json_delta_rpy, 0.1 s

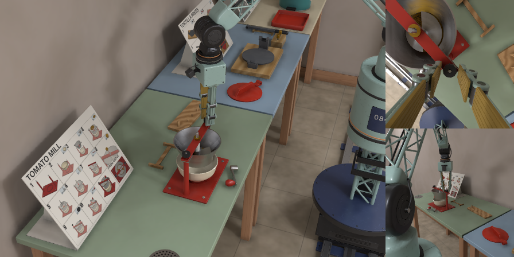R 604 -625 206, 0 0 -100, -75 -66 1, 38. Base. Camera 2058 -108 1270, -75 -30 -59, -37 93 0

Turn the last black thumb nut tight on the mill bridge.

{"arm": {"position": {"x": -0.1, "y": 0.5, "z": 0.2}, "rotation": {"roll": 0.4, "pitch": 0.1, "yaw": 9.0}}}
